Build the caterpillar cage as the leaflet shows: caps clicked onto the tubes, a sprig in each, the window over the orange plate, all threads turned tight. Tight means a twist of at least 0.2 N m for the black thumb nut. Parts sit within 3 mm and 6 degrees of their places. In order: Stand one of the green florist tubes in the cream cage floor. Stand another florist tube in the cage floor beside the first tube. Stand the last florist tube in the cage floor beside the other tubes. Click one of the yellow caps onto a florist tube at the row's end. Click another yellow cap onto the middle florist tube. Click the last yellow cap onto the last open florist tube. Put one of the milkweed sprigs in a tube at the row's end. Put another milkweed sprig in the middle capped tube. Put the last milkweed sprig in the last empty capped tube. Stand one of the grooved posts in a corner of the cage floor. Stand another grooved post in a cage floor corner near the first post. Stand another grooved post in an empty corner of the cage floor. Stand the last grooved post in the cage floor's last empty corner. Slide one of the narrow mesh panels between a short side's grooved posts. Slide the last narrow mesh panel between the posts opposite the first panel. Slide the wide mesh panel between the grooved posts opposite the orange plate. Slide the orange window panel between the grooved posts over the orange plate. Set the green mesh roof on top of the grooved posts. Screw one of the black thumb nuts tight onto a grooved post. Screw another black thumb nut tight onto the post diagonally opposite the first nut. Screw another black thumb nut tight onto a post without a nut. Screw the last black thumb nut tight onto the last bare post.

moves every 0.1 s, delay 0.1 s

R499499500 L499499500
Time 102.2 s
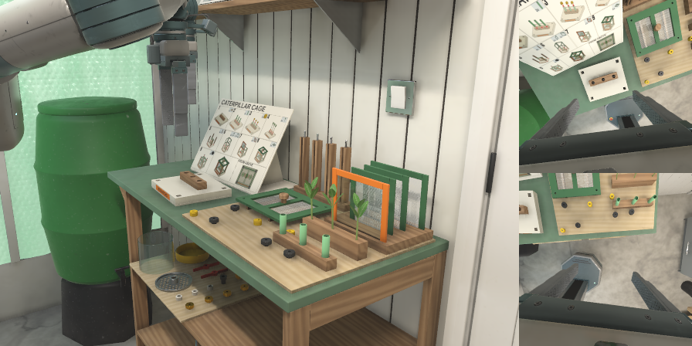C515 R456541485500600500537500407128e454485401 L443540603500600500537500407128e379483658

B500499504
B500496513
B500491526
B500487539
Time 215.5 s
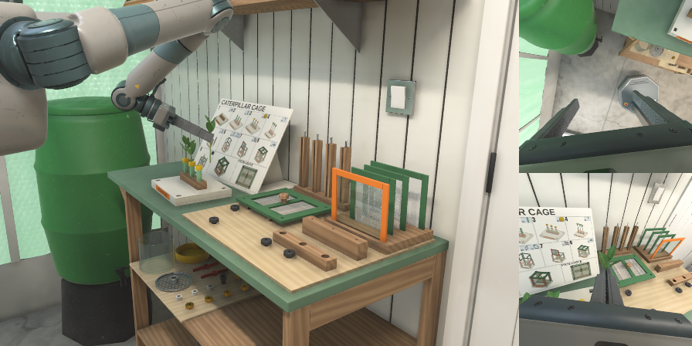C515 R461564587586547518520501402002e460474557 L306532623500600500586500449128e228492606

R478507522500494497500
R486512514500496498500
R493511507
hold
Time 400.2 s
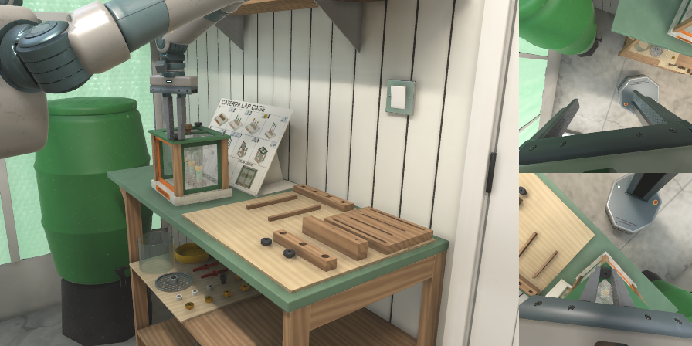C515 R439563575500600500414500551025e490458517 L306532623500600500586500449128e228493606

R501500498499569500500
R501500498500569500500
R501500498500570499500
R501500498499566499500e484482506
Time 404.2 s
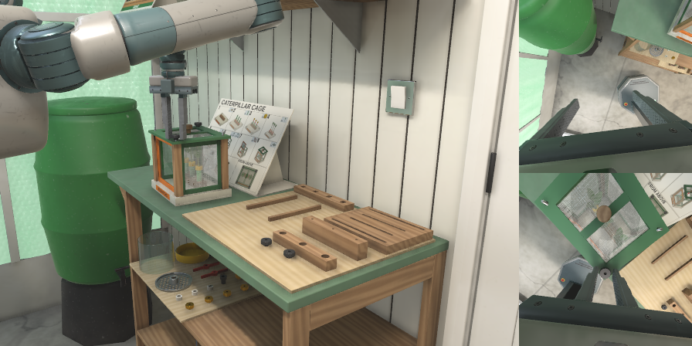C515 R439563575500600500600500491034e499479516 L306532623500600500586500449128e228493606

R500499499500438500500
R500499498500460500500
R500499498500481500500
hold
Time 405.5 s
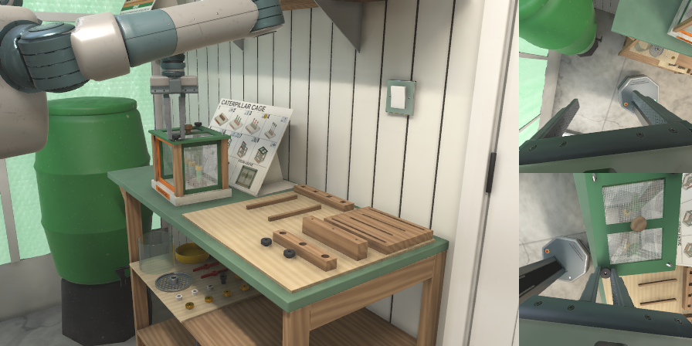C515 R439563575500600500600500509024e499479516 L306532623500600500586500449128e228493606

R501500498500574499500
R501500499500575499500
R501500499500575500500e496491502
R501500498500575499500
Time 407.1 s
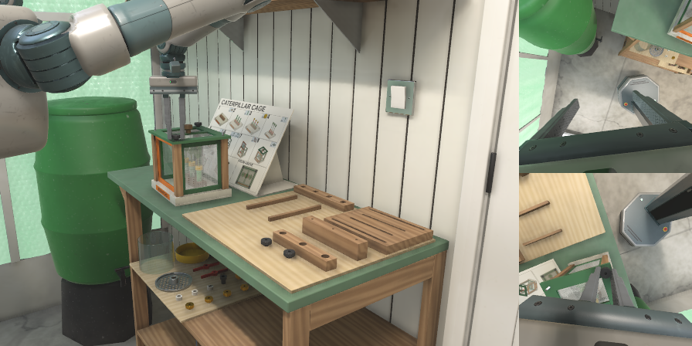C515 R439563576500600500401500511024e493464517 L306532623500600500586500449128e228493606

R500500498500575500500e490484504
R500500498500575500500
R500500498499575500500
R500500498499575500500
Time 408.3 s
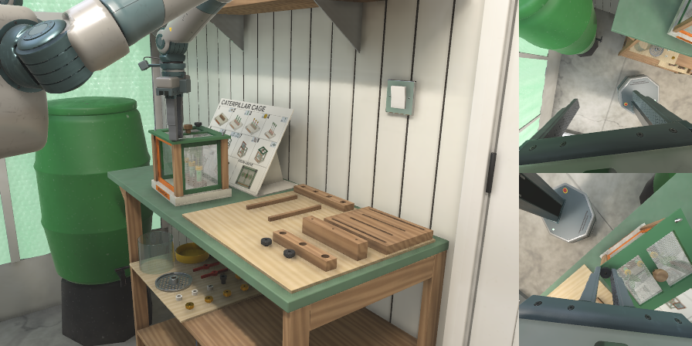C515 R439563575499600501525500597024e486453518 L306532623500600500586500449128e228493606

hold
R500499499
hold
R500499499501496499500
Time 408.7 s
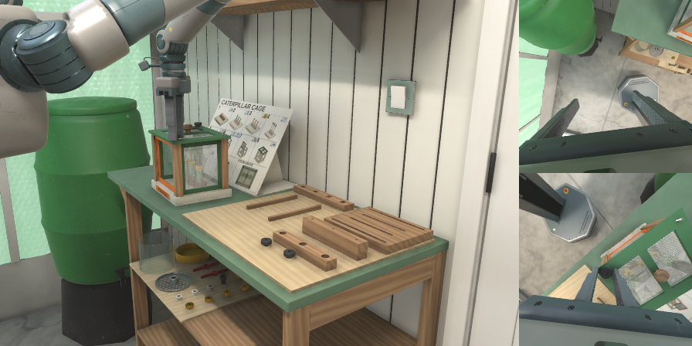C515 R439564575499600500526501597034e486453518 L306532623500600500586500449128e228493606

R500499499501476500500
R500499498501454500500
R501499498500436500500
R501500498500429500500e510519500
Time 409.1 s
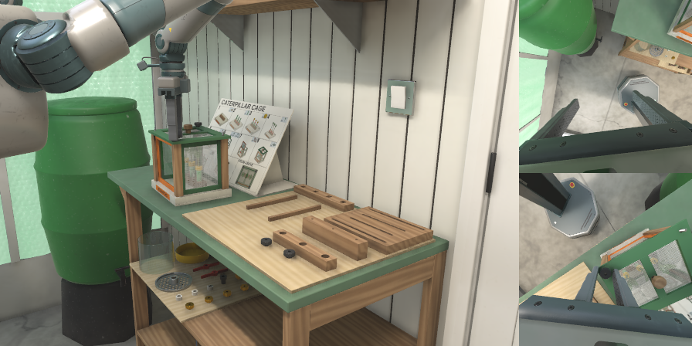C515 R439563575500600500497500600034e489456517 L306532623500600500586500449128e228493606

R501500499500426500500
R500500499500425500500
R500499498500425500500e509517499
R500499498501425500500
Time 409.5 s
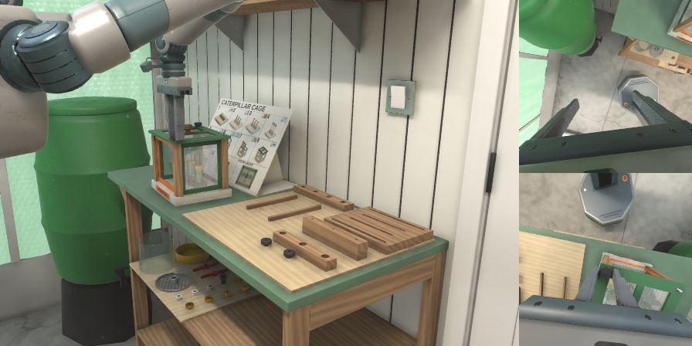C515 R439563575500600500424500566034e492462517 L306532623500600500586500449128e228493606

R500499498501425500500e507515499
R501500499500425500500
R501500499500425500500e506515501
R501500499500425500500
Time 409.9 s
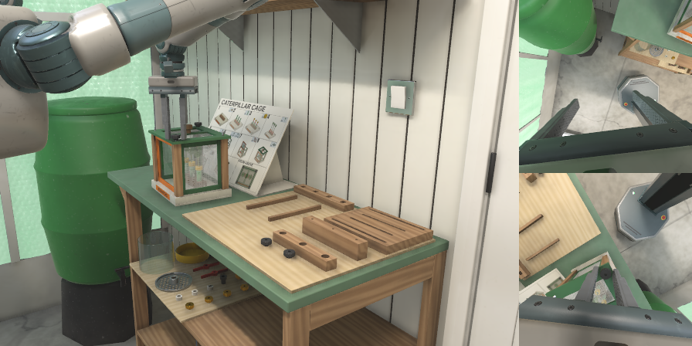C515 R439563575500600500401500488034e494467517 L306532623500600500586500449128e228493606

R500499498500425501500e505513500
R500499498500425500500
R500499498500425500500
R500500499500425500500e504513501
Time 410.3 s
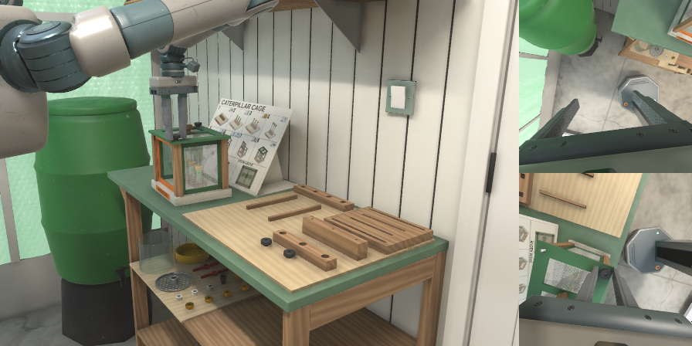C515 R439563575500600500443500418034e496471517 L306532623500600500586500449128e228493606

R501500499500425500500
R500500499500426500500e503511501
R500499498500426500500
R500499498500425500500e503510501
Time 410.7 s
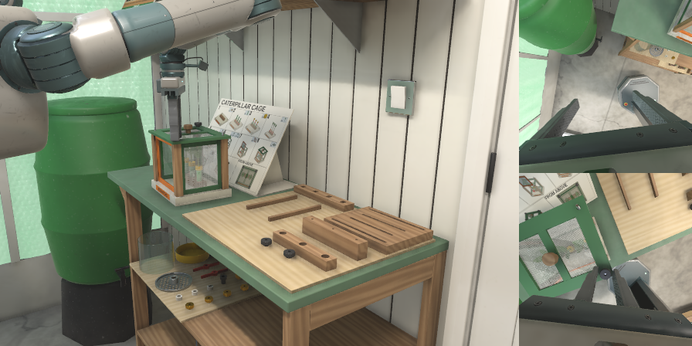C515 R439564575500600500522500403034e497475516 L306532623500600500586500449128e228493606

R500499498500425500500
R501499499500425500500e502511502
R501499499500425500500
R501500499500425500500e502509501
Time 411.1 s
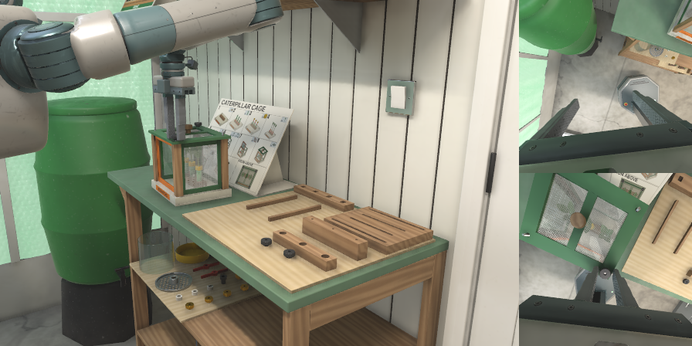C515 R439563575500600500587500451034e498478516 L306532623500600500586500449128e228493606

R500500498500425500500
R500499498500429500500
R500499498500448500500
hold
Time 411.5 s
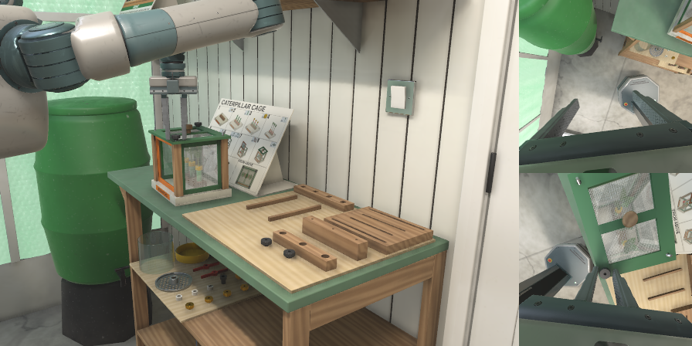C515 R439563575500600500595500530034e499481516 L306532623500600500586500449128e228493606

hold
R500499499500497500466
hold
hold
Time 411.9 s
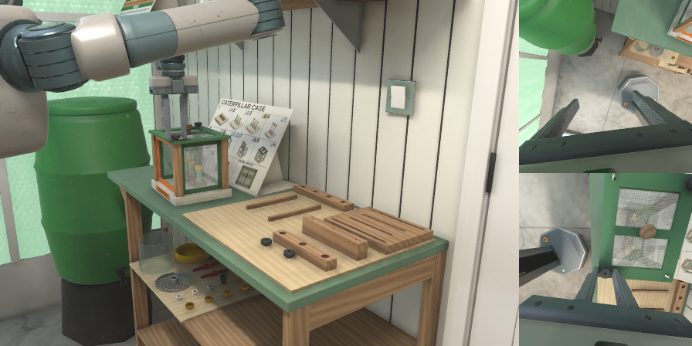C515 R439563575500600500589500546025e499482516 L306532623500600500586500449128e228493606

hold
R500499498500504500500e499498501
R500500498500524500500e499495500
R500500498500546500500
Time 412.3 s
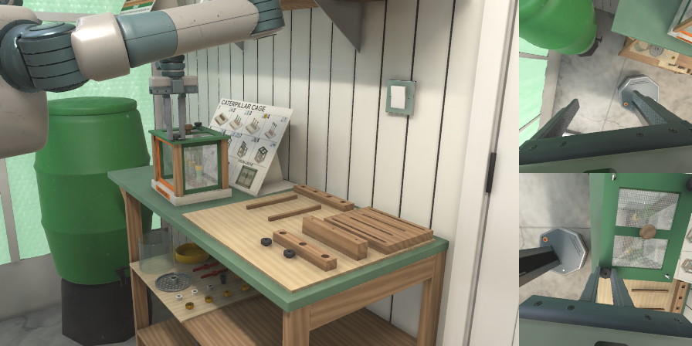C515 R439563575500600500591500540025e499481517 L306532623500600500586500449128e228493606

R500500499500564500500e498491500
R501500499500572500500
R501500499500574500500
R501500498500575500500e498492500
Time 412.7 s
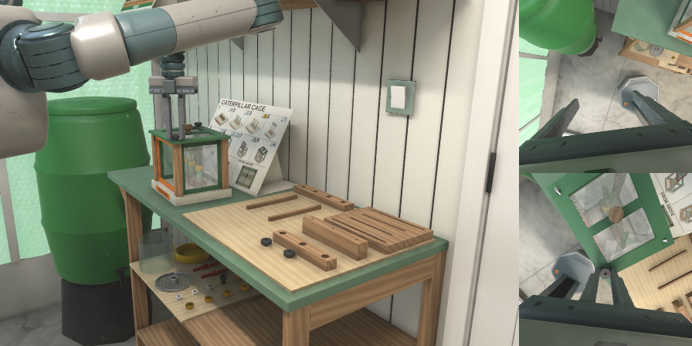C515 R439563575500600499595500468025e498478517 L306532623500600500586500449128e228493606

R501500498500575500500
R501500498500575499500
R501500498500575499500e495488502
R501500498500575499500
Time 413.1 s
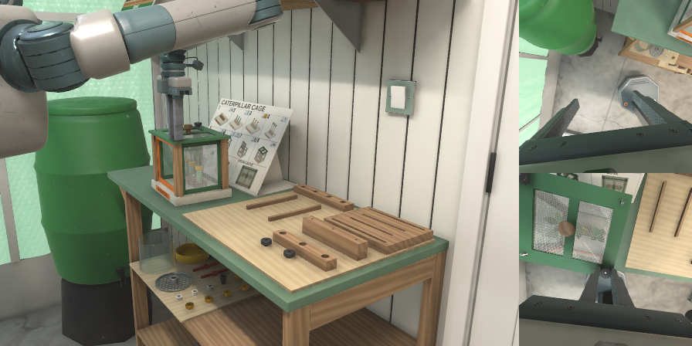C515 R439563575499600500540500408025e497475516 L306532623500600500586500449128e228493606

R501500498500575499500
R500500498500575500500e495490502
R501500498500575500500
R501500498500575500500
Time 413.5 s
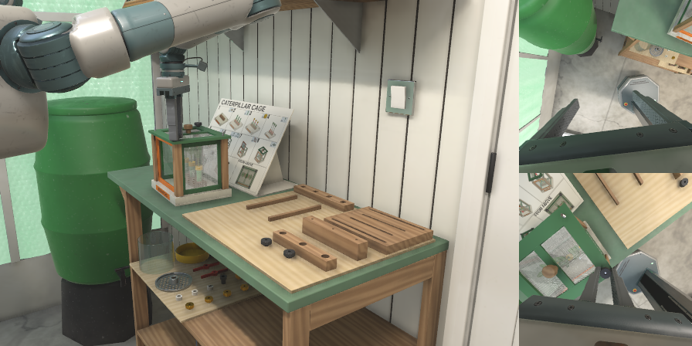C515 R439563575500600500458500409025e496471516 L306532623500600500586500449128e228493606

R501500498500575500500e494488503
R500500498500575500500
R500500498500575500500
R500500498499575500500e493487503
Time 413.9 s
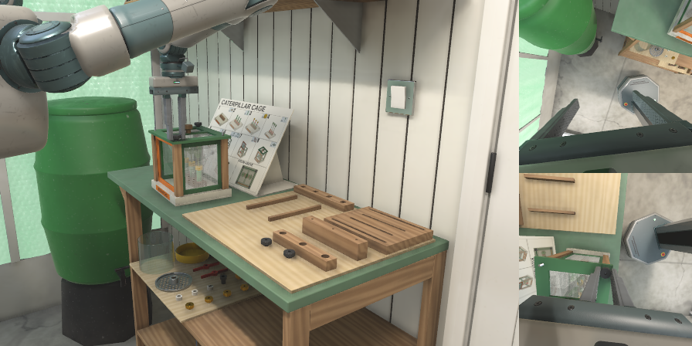C515 R439564576500600500405500470025e495468516 L306532623500600500586500449128e228493606

R500500498499575500500
R500500498499575500500
R500500498500575499500e491485504
R501500498500575499500
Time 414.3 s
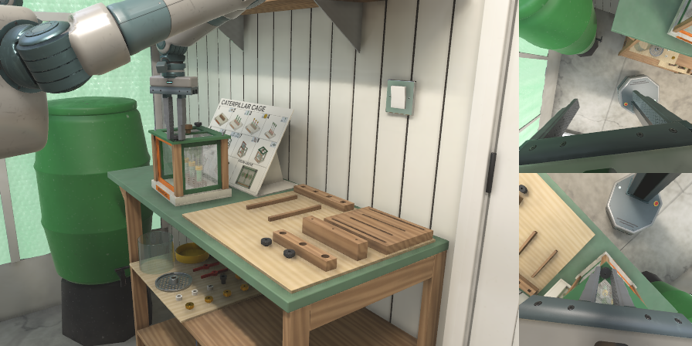C515 R439564576500600500414500551025e492463517 L306532623500600500586500449128e228493606

R501500498500575500500e489482503
R501500498500575500500
R501500498499575500500
R500500498499571500500
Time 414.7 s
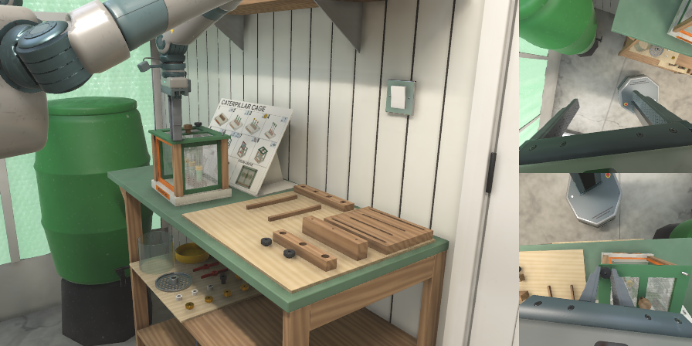C515 R439564575499600501480499598025e489457517 L306532623500600500586500449128e228493606

R500500498499552500500
hold
hold
hold
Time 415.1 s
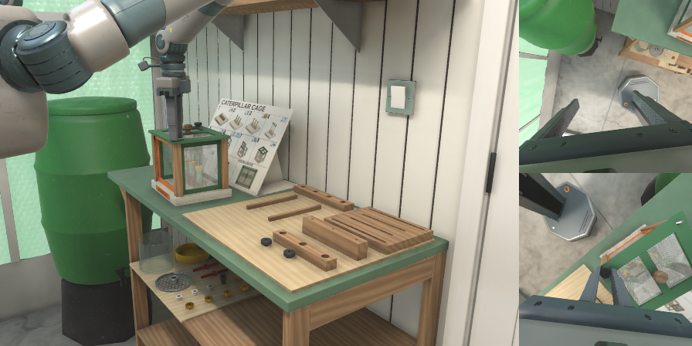C515 R439564575500600500524500597025e487455518 L306532623500600500586500449128e228493606

hold
hold
R501500498499500500510
R501500498499500500509
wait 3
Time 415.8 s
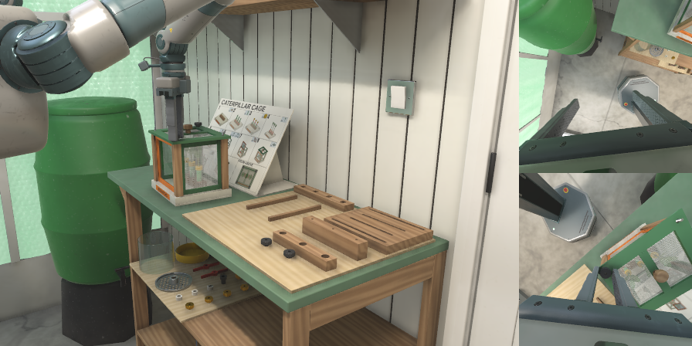C515 R439564575500600500525500597034e487455518 L306532623500600500586500449128e228493606

R500499499
R500499499500488500500e499501502
R500499499501466500500
R500499499501444500500
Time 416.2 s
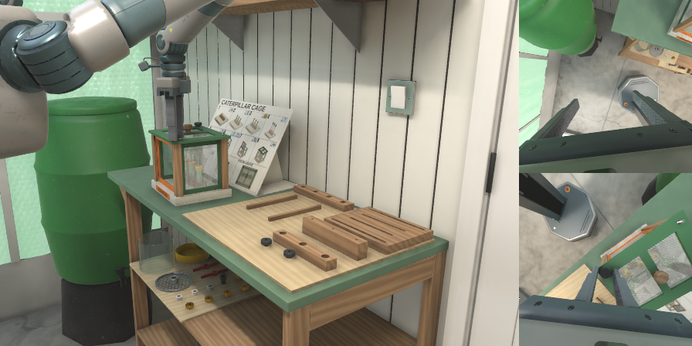C515 R439564575500600500514500599034e487455518 L306532623500600500586500449128e228493606

R500499498501431500500
R500499498500427500500e510518500
R501499499500426500500
R500499499500425500500e509517500
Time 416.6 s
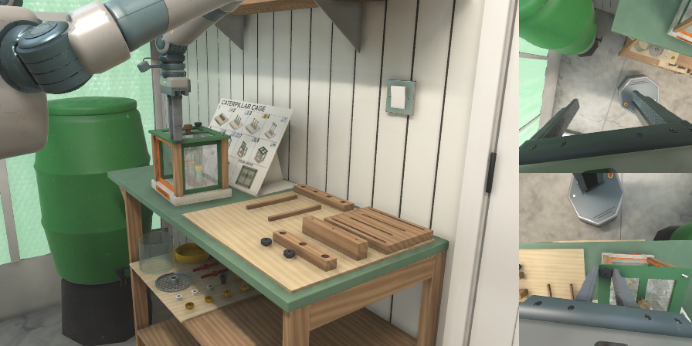C515 R439564575500600500440500580034e491461517 L306532623500600500586500449128e228493606

R500500499501425500500
R500500498501425500500e507515500
R501500498500425500500
R501499498500425500500
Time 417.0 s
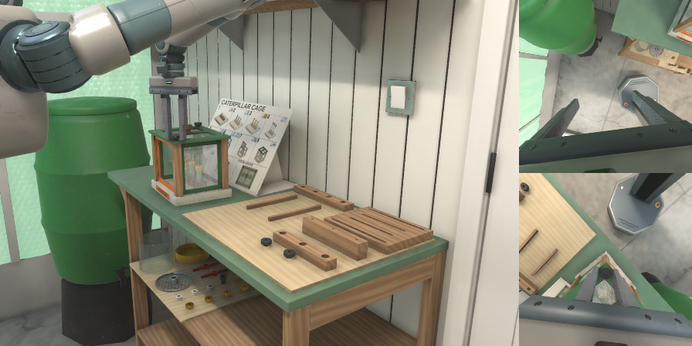C515 R439564575500600500400500509034e493466517 L306532623500600500586500449128e228493606

R500499499500425500500e506514500
R500500499500425501500
R500499499500425500500e504512501
R501500498500425500500
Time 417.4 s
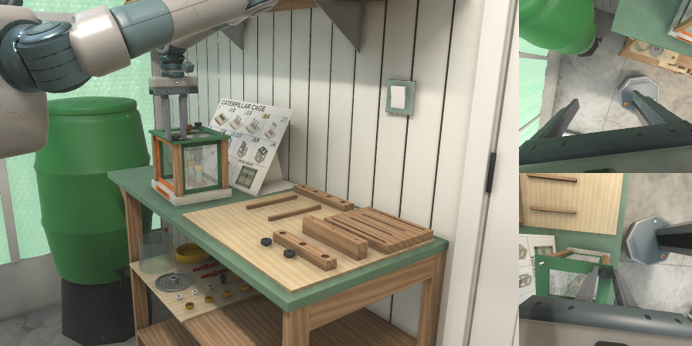C515 R439564575500600500427500432034e495470517 L306532623500600500586500449128e228493606

R500499498500425500500e504511500
R501500498500425500500
R500499499500425501500e503511501
R500500499500425500500
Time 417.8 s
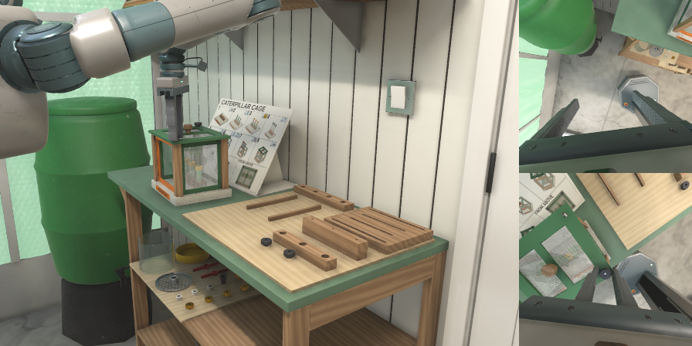C515 R439564575500600500502500400034e497474516 L306532623500600500586500449128e228493606

R500499499500425500500
R500500498500425500500e503511501
R501499498500425500500
R501499498500425500500e502508500
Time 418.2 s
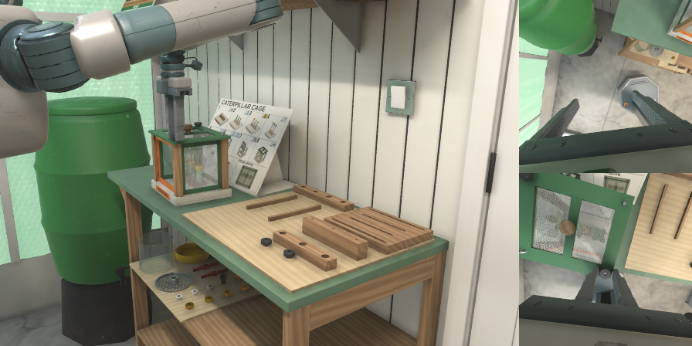C515 R439564575500600500576500434034e498477516 L306532623500600500586500449128e228493606

R500499499500426500500
R500499499500426500500
R500499499500425500500e502508501
R500500498500437500500
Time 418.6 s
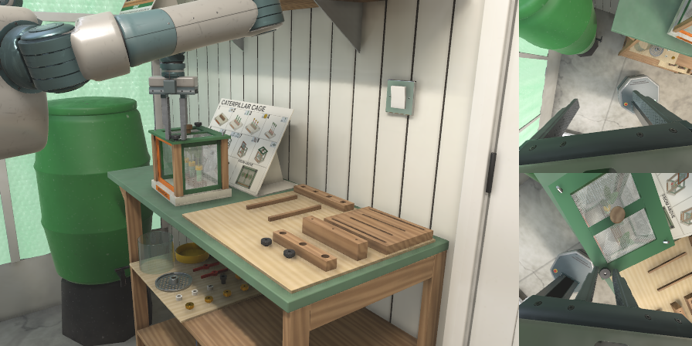C515 R439564576500600500599500512034e499480516 L306532623500600500586500449128e228493606

R501500498500460500500
R501500498500481500500
hold
R500499499500499500466
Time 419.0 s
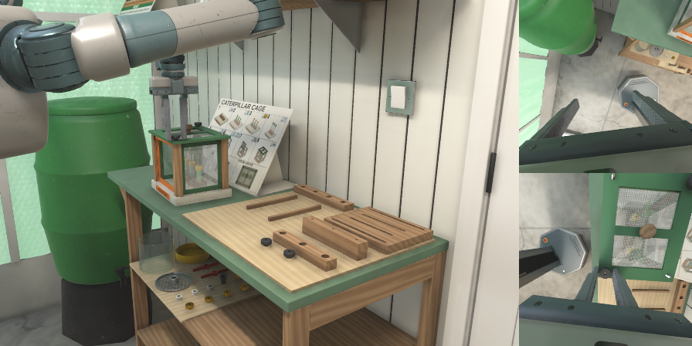C515 R439564575500600500589500546034e499481516 L306532623500600500586500449128e228493606

hold
hold
hold
R500499498501512500500
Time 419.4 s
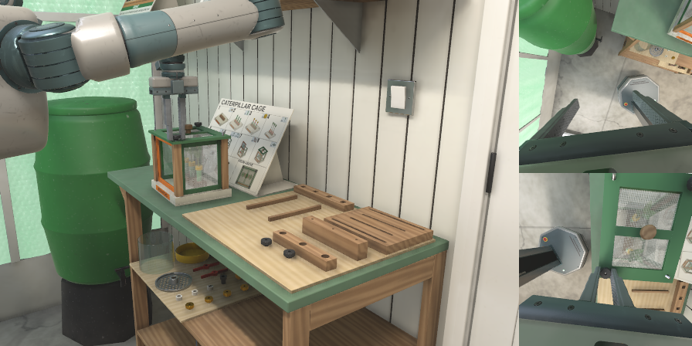C515 R439564575500600499589500545025e499481517 L306532623500600500586500449128e228493606

R501499498501535500500
R501499498501556500500e499494499
R501499499500569500500
R501499499500573500500e497490501
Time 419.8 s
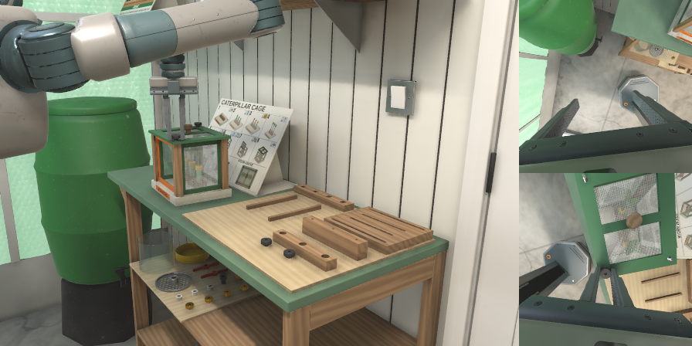C515 R439564575500600500600500498025e499480516 L306532623500600500586500449128e228493606

R500499499500574500500
R500499499500575500500
R501499498500575499500e496490502
R501499498500575499500
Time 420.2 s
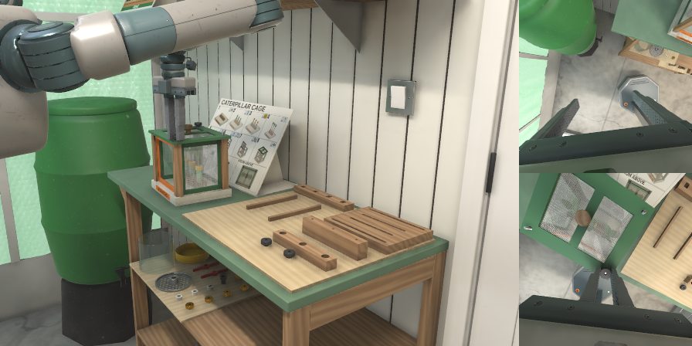C515 R439564575499600500566500425025e498477516 L306532623500600500586500449128e228493606

R501499498500575499500e495488502
R500499498500575500500
R500499498500575500500e495488502
R500499498500575500500
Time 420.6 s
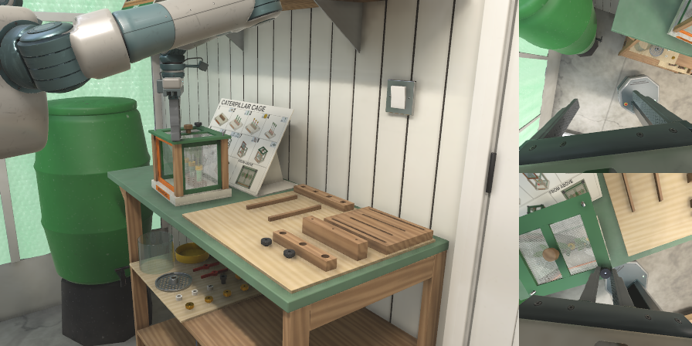C515 R439564576500600500489500401025e497474516 L306532623500600500586500449128e228493606

R500499498500575500500e495487502
R501499498500575500500
R501499498500575500500
R501499498500575500500e494488502
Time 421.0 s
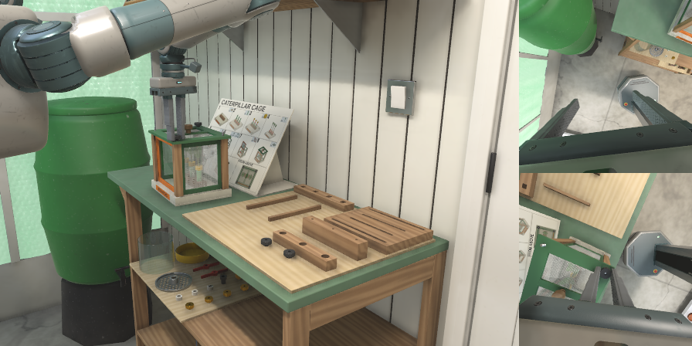C515 R439564576500600500419500442025e495470517 L306532623500600500586500449128e228493606

R500499498500575500500
R500499498500575500500e492485503
R500499498500575500500
R500499498500575499500
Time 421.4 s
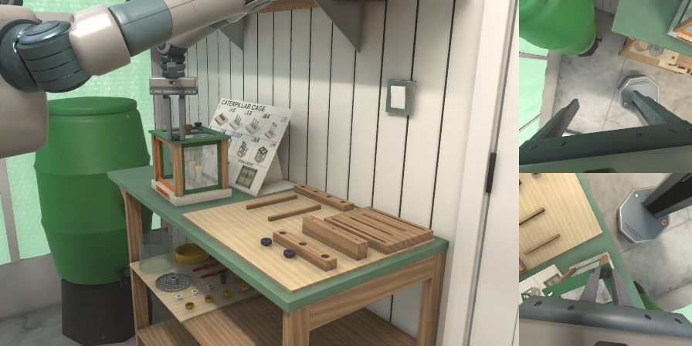C515 R439564576500600500402499521025e493465517 L306532623500600500586500449128e228493606

R501499498500575500500e491486503
R501499498500575500500
R501499498500575500500e489483503
R500499498499575500500
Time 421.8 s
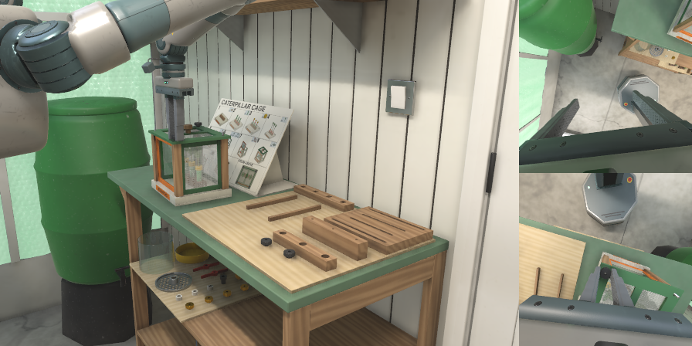C515 R439564576499600501450499587025e491460517 L306532623500600500586500449128e228493606

R500499498499575500500
R500499498499563500500e489485505
R500499498499541500500
hold
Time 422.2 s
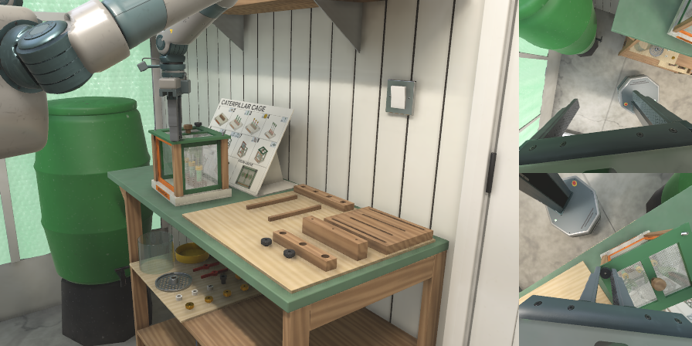C515 R439564575500600500520500598025e488455518 L306532623500600500586500449128e228493606

hold
R501499498
hold
R501499498500500500510
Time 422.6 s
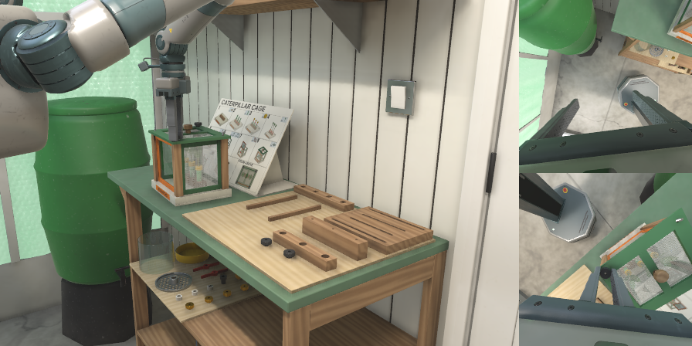C515 R439564576500600500525500597025e487455518 L306532623500600500586500449128e228493606

hold
R500499498
hold
R500499499500496500500
R500499499500477500500
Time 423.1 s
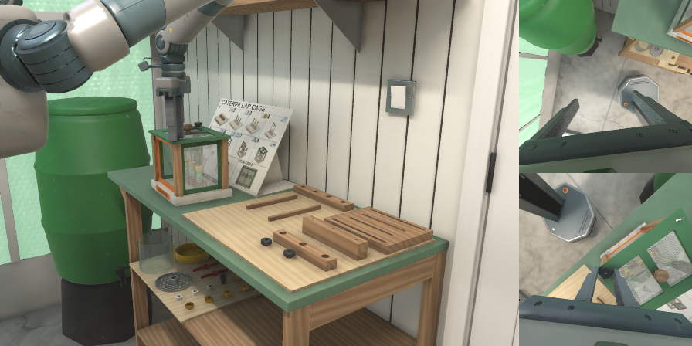C515 R439564575500600500525500597035e487455518 L306532623500600500586500449128e228493606

R500500498500456500500
R501500498500439500500
R501500498500431500500e509517500
R501499499500429500500
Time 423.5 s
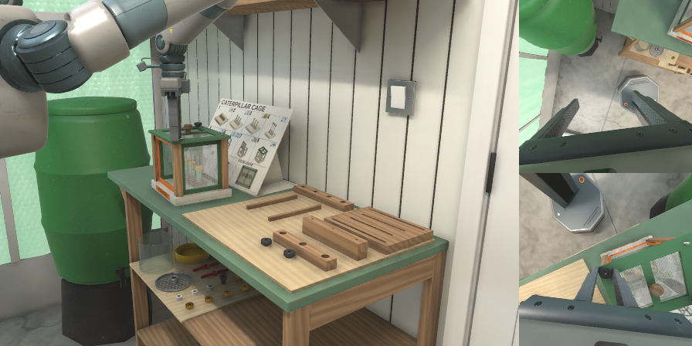C515 R439564575500600500479500598035e490459517 L306532623500600500586500449128e228493606

R500499499500428500500
R500499499501428500500e508516499
R500500498501428500500
R500500498500428500500
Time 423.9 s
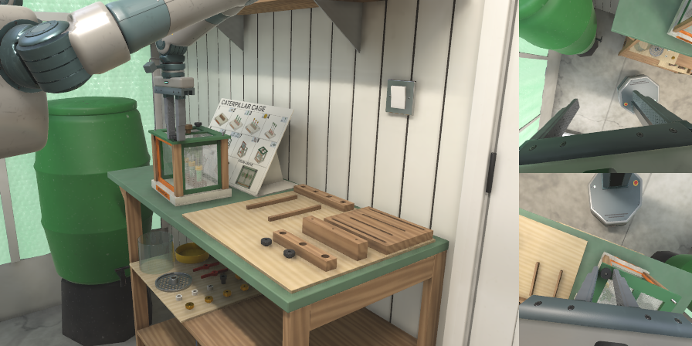C515 R439564575500600500415500553035e493464517 L306532623500600500586500449128e228493606

R500499498500428500500e506514500
R500499499500428500500
R500499499500428501500e506513499
R500500498500428501500
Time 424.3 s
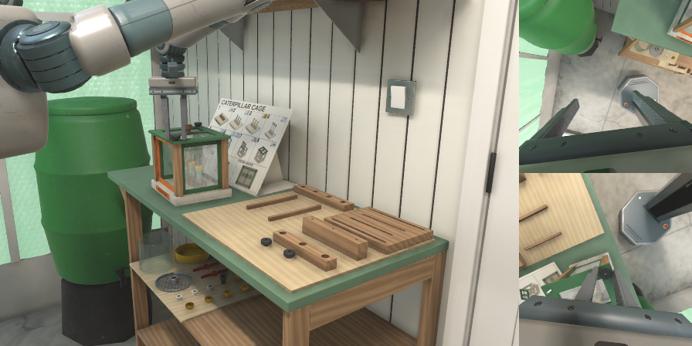C515 R439564575500600500403500476035e495468517 L306532623500600500586500449128e228493606

R501499498500428500500e505512500
R501500498500428500500
R501499499500428500500e503510501
R500500499500428500500
